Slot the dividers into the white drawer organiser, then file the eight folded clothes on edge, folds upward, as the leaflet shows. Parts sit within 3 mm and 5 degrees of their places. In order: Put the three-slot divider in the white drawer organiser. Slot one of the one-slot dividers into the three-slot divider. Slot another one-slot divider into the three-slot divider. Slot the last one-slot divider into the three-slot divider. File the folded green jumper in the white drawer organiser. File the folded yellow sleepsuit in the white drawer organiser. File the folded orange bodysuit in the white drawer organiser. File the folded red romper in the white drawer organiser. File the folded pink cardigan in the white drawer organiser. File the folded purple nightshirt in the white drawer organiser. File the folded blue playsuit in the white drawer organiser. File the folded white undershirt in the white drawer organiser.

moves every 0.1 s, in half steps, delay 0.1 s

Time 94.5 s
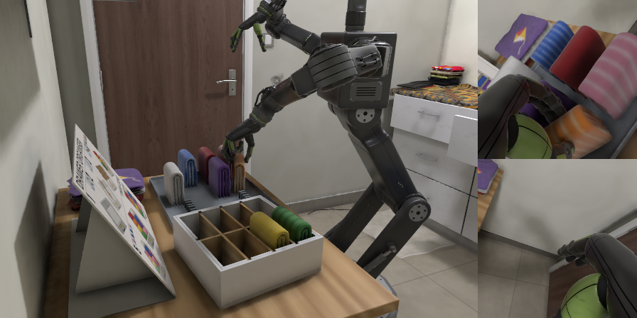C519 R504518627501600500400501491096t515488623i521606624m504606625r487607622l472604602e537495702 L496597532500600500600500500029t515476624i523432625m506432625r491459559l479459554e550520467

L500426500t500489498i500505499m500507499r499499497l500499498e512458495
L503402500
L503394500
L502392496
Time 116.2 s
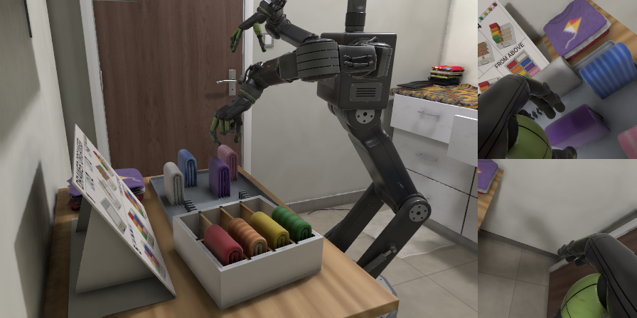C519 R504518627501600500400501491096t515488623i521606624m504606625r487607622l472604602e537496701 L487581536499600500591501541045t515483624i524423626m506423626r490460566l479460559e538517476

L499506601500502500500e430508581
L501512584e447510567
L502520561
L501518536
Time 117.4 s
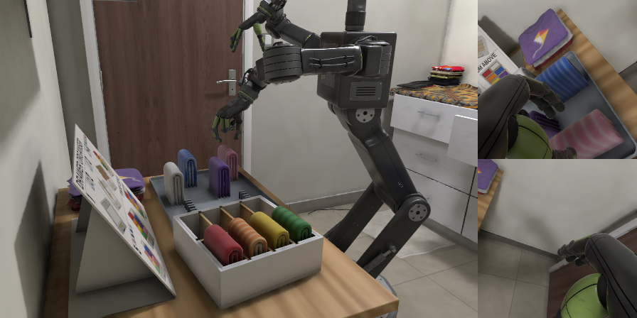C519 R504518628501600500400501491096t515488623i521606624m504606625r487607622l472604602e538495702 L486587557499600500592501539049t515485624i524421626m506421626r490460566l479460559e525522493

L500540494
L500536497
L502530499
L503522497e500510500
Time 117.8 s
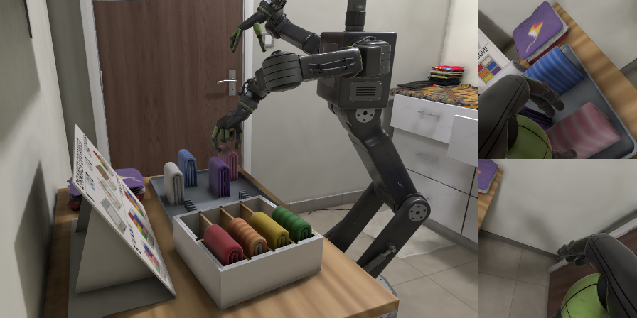C519 R504518628501600500400501491096t515488623i521606624m504606625r487607622l472604602e538495702 L486596556499600500592501539051t515486624i524420626m506421626r490460566l479460559e525527494

Le498500501
L502500499
hold
hold
hold
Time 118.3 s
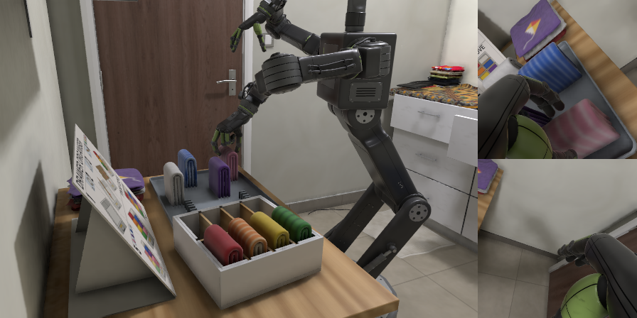C519 R504518628501600500400501491096t515488623i521606624m504606625r487607622l472604602e537495702 L486597556499600500592501540051t515486624i524420626m506421626r490460566l479460559e525527494

hold
L503498497
L503498495
hold
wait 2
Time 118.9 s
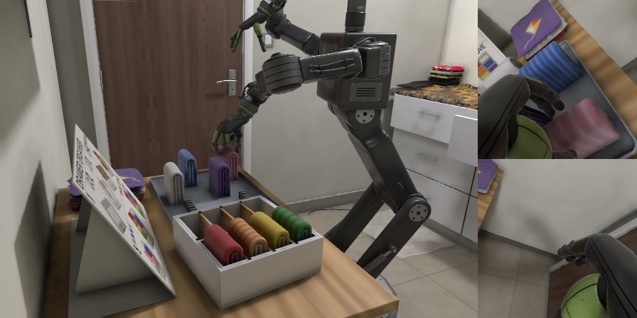C519 R504518628501600500400501491096t515488623i521606624m504606625r487607622l472604602e537495701 L486597555499600500592501540051t515486624i524420626m506421626r490460566l479460559e525527493

Lt500494500i500505500m500506500
hold
Li500506500m500506500
Lt500496500i500506500m500506500
Lt500496500i500506500m500506500
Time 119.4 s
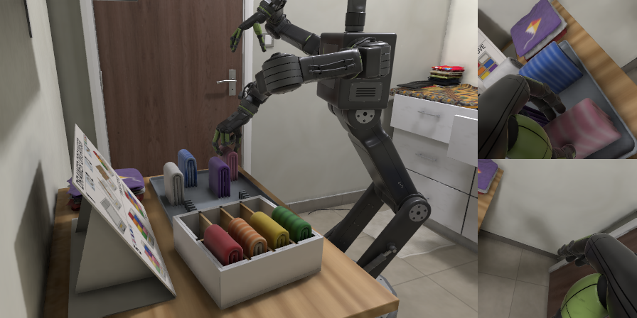C519 R504518628501600500400501491096t515488623i521606624m504606625r487607622l472604602e537495701 L486597555499600500592501540038t515480624i524427626m506428626r490460566l479460559e525527493

Lt500496500i500506500m500506500
Lt500498499i500502499m500502499
L503500500t501493498i500502499m500503498r500500499l500500499
Lt501488498i499504499m500504498r500500497l500500497
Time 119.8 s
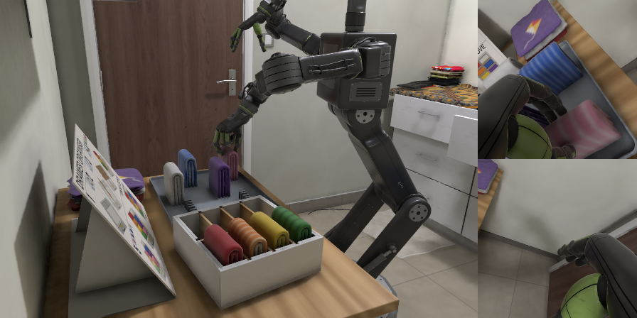C519 R504518628501600500400501491096t515488623i521606624m504606625r487607622l472604602e537495701 L486597555499600500592501540035t515480624i524430625m506430625r490460566l479460559e525527493

Lt501488498i499505499m500505498
Li499506499m500506498r500500497
Lt501489498i500507499r500500497l501499498
Ll501499498
Lm500506499r500500497l501499498
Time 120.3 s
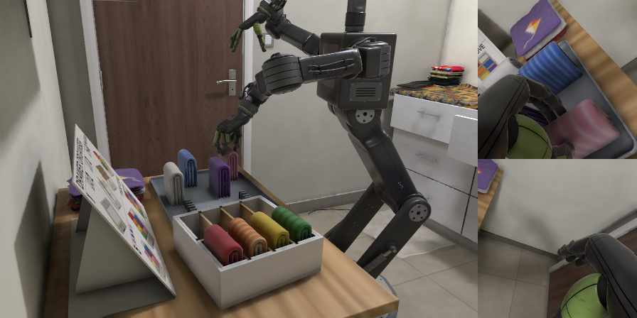C519 R504518628501600500400501491096t515488623i521606624m504606625r487607622l472604602e537495701 L486597556499600500592501540031t515477624i524432625m506432625r490460561l479459555e525527493

Lt501489498r500500497l500500498
L502478499
L502444499t501488498i499506499m500506498r500499497l500500498
L503416495e504452486
L505402488e511444482
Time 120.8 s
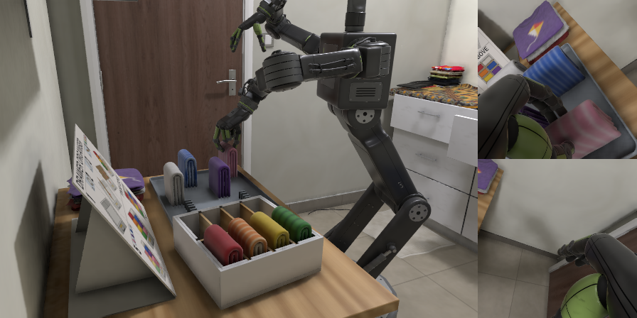C519 R504518628501600500400501491096t515488623i521606624m504606625r487607622l472604602e537495702 L486590555499600500592501540029t515476624i524432626m506432625r490459558l479459553e526521492

L508406469i499506498r500499499l500499499e524446466
L514418446502498499500e541454449
L522438424
L527464409499496498500r499499499
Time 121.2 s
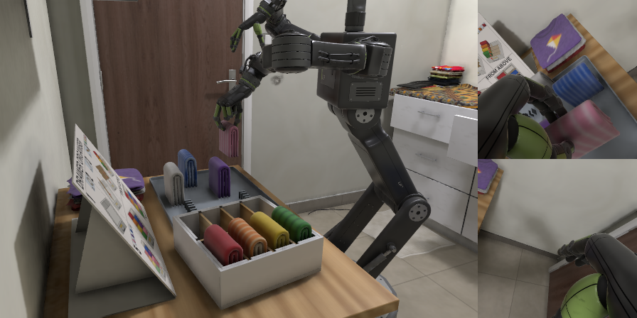C519 R504518628501600500400501491096t515488623i521606624m504606625r487607622l472604602e537496702 L488570547499600501591501540028t515475624i524433625m506433625r490458556l478458551e534512481

L528482400499496498500
L526494399500496500500
L528496400500496500500e593506436
L528498400499496498500e597506444
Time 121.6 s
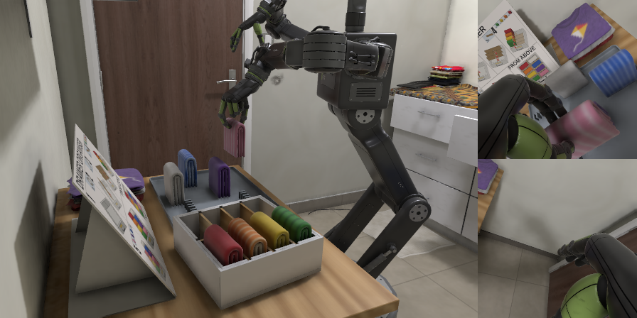C519 R504518627501600500400501491096t515488623i521606624m504606625r487607622l472604602e537496702 L494568525500600500590500543027t515475624i524433625m506433625r490458556l478458551e554513465

L526498401499496498500e601514448
L526498401500496500500e601516461
L528498400500496500500
L529496402500496500500
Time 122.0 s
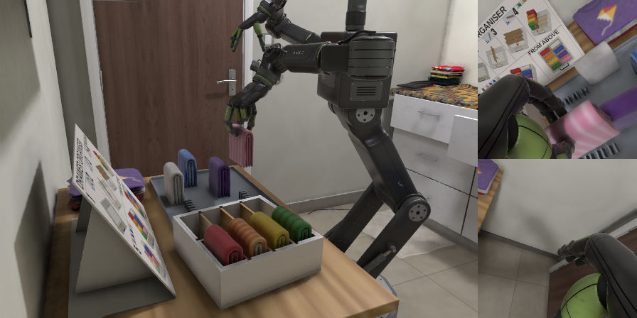C519 R504518627501600500400501491096t515488623i521606624m504606625r487607622l472604602e537496702 L500568503500600500589500545027t515475624i524433625m506433625r490458556l478458551e576516456

L529494402500496500500
L526498401500496500500
L526498401500496500500
L526498401500496500500
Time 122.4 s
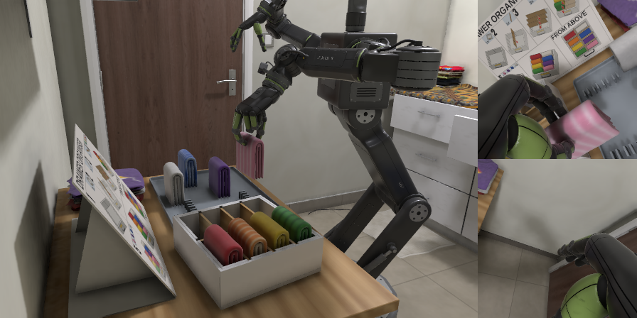C519 R505518627501600500400501491096t515488623i521606624m504606625r487607622l472604602e537496701 L505567480500600501588499548027t515475624i524433625m506433625r490458556l478458551e596521454

L527504406497496500500
L525510413497496500500t500489497r500499500
L519520433
L512532458500498500500
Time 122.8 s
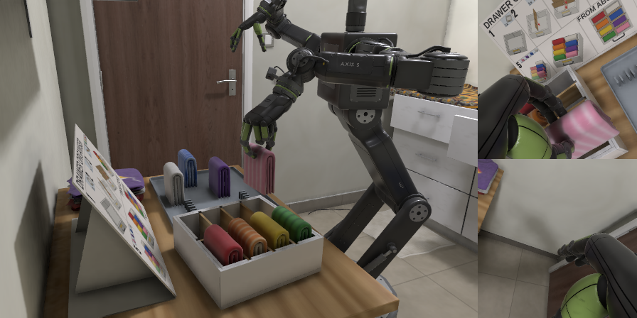C519 R505518627501600500400501491096t515488623i521606624m504606625r487607622l472604602e537496701 L511570460501600500586499550027t515475624i524433625m506433625r490457556l478458551e607523455

L507530481
L503512495
hold
L503496503
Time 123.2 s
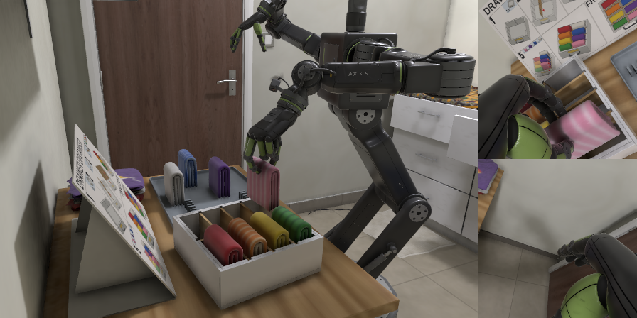C519 R504518627501600500400501491096t515488623i521606624m504606625r487607622l472604602e537496701 L512575455501600500586499551027t515475624i524433625m506433625r490457556l478458551e608523455

hold
hold
hold
L501496504
L500496506
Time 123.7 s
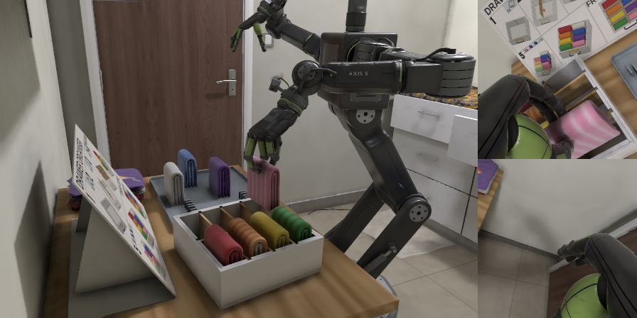C519 R505518627501600500400501491096t515488623i521606624m504606625r487607622l472604602e537496701 L512575456501600500586499551027t515474624i524433625m506433625r490457556l478458551e609523455

hold
hold
hold
L503516497
L502536493
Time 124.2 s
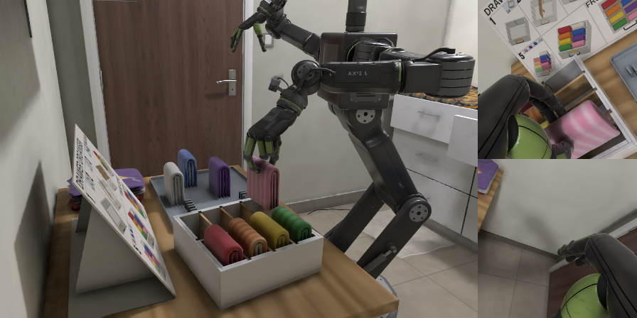C519 R505518627501600500400501491096t515488623i521606624m504606625r487607622l472604602e537496701 L512575456501600500586499551027t515474624i524433625m506433625r490457556l478458551e608523455

L502554496
L501564502
L503562503
L503552500
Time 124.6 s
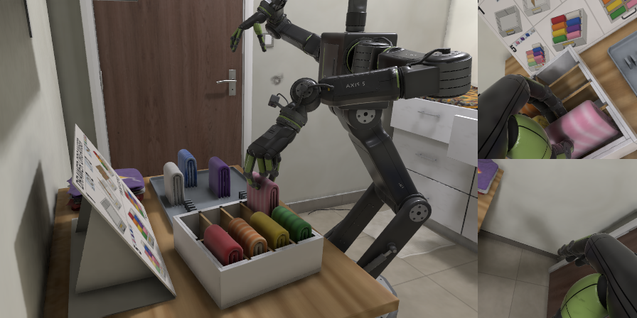C519 R505518627501600500400501491096t515488623i521606624m504606625r487607622l472604602e537496701 L512588455501600500586499551027t515474624i524433625m506433625r490457556l478458551e606522455

L501538502501500502500
L501524504
L503510503
hold
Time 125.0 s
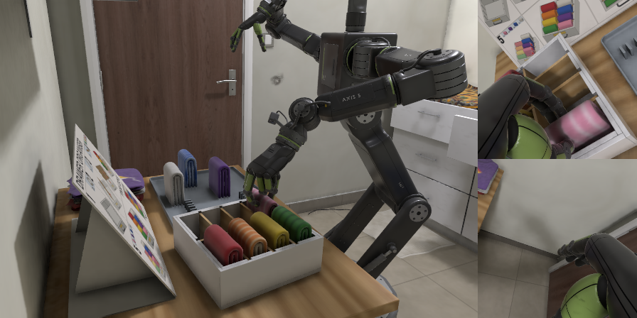C519 R504518627501600500400501491096t515488623i521606624m504606625r487607622l472604602e537496701 L512596455501600501586499551027t515474624i524433625m506433625r490457556l478458551e604522454

hold
Lt500495499i500502499m500503499
Lt500501500i500500501m500501500
Lt500502500i500498500m500498500
Lt500504500i500496500m500495500
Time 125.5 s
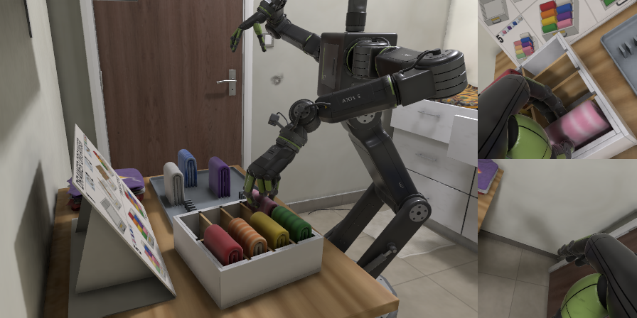C519 R505518627501600500400501491096t515488623i521606624m504606625r487607622l472604602e537496701 L512596455501600501586499551029t515476624i524432625m506433625r490457556l478458551e604522454

Lt500507500i500492500m500491500r500501502l500501501
Li500493500m500492500r500500504l500500503
Lt500503500r500501504l500501504
L501498502m500499500r500502506
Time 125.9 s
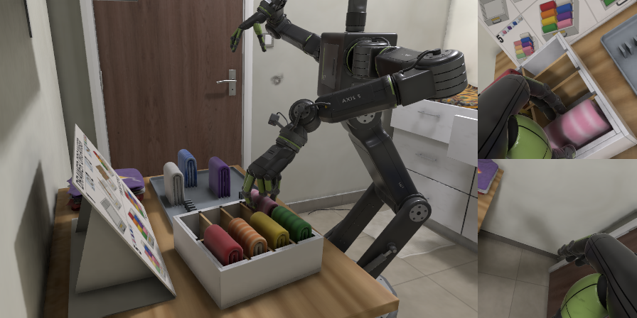C519 R505518627501600500400501491096t515488623i521606624m504606625r487607622l472604602e537496701 L512596455501600501586499551044t515483624i524425625m506424625r490458559l478459553e604522454

L500478503r500502505l501503504
L500442506r500501504l501502503e517506504
L491422526500502500500l501501503e510504502
L477428556500504500500r500500502e479500500
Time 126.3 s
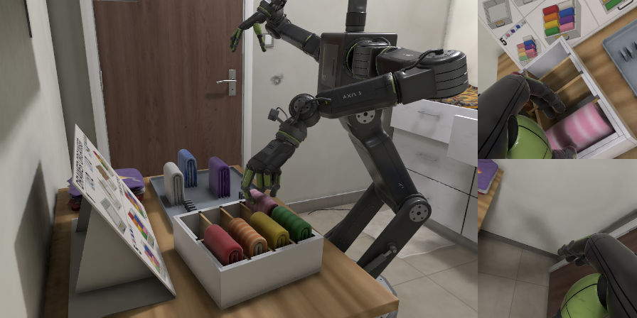C519 R504518627501600500400501491096t515488623i521606624m504606625r487607622l472604602e537496701 L511589456501600501586499551044t515482624i524424625m506424625r490460565l479461558e606523455

L465452582498504501500
L458480596500504500500l500500501
L457496600500504500500
L456500603500504500500
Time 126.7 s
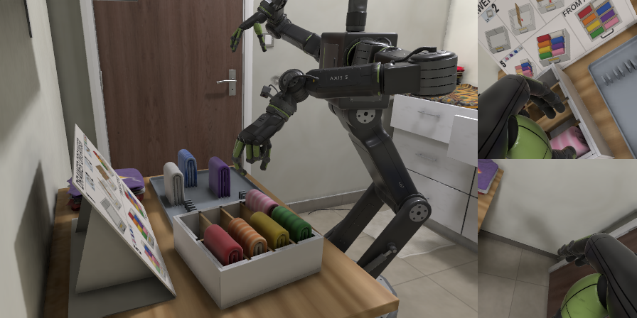C519 R505518627501600500400501491096t515488623i521606624m504606625r487607622l472604602e537495701 L503580474500600500588500548044t515482624i524424625m506424625r490460566l479461559e592521454

L456500603500506500500
L458500602500506500500e399484518
L458498602498504501500e393486526
L458498602498504501500e392490537
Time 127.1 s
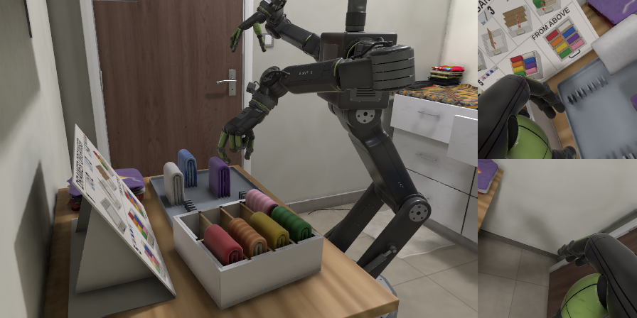C519 R504518627501600500400501491096t515488623i521606624m504606625r487607622l472604602e537495702 L493581496500600500589500545044t515482624i524424625m506424625r490460566l478461560e569518458

L458502599501506502500e399492545
L462504591e410496545
L468508577500504500500e423498545
L478520558
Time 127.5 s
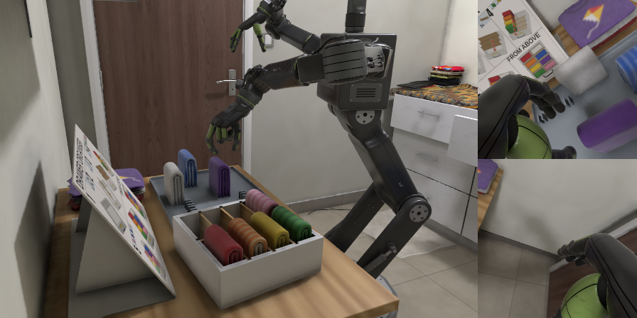C519 R504517627501600500400501491096t515488623i521606624m504606625r487607622l472604602e537495702 L484582517500600500591500542044t515482624i524424625m506424625r490460566l478461560e549517467

L489520533
L496506514
L501500502
hold
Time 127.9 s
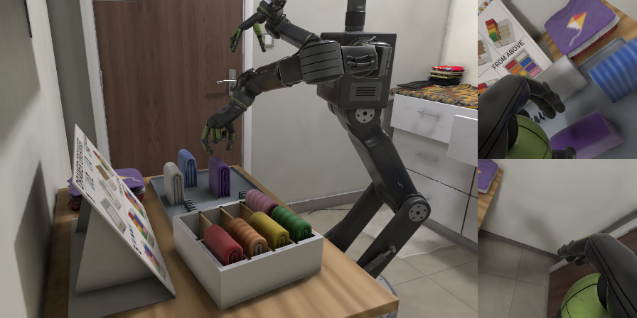C519 R504518628501600500400501491096t515488623i521606624m504606625r487607622l472604602e537495702 L481585523500600500591500541044t515482624i524424625m506424625r490460566l478461560e545518471

hold
hold
hold
L503498497
L502498496
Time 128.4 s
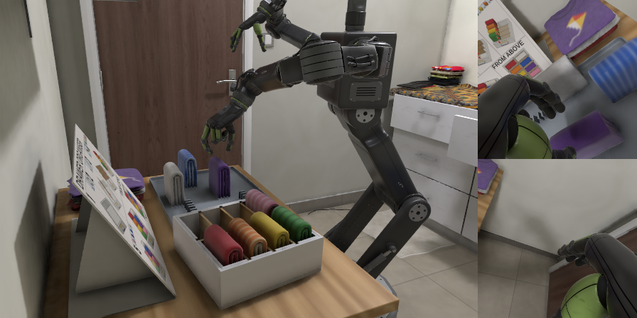C519 R504518628501600500400501491096t515488623i521606624m504606625r487607622l472604602e537495702 L481585523500600500591500541044t515482624i524424625m506424625r490460566l478461560e545518470

L502498499
hold
hold
L503518500501502502500t500504500i500496500m500496500
L502538499500504503500
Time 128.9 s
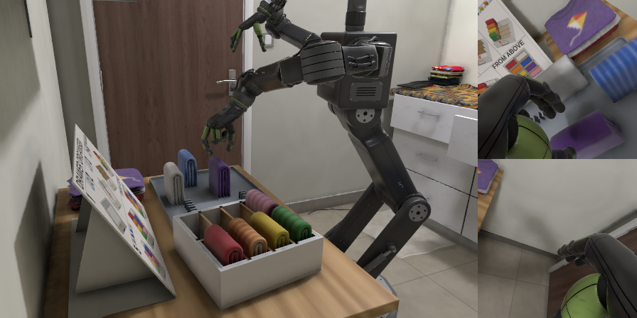C519 R504518627501600500400501491096t515488623i521606624m504606625r487607622l472604602e537495702 L481586523500600500591500541044t515483624i524424625m506424625r490460566l478461560e545519470

L502542499500504503500m500497500
L500536500
L500528500
L503520500
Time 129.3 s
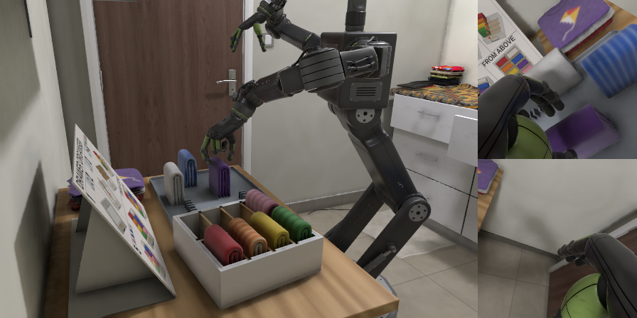C519 R504518627501600500400501491096t515488623i521606624m504606625r487607622l472604602e537495702 L481595523499600500592501539051t514486624i524420625m506420625r490460566l478461560e545524471

L504510502
hold
hold
hold
Lt501494500i500505500m500505500
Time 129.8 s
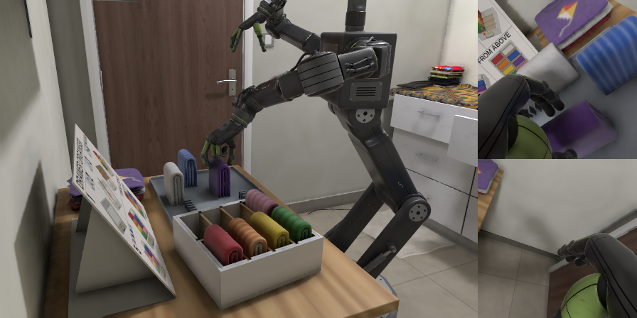C519 R504518627501600500400501491096t515488623i521606624m504606625r487607622l472604602e537495702 L481597523498600500592501539051t514486624i524420625m506420625r490460566l478461560e544524471

hold
Li500505500m500505500
Lt500496500i500505500m500505500
Lt500497500i500504500m500505500
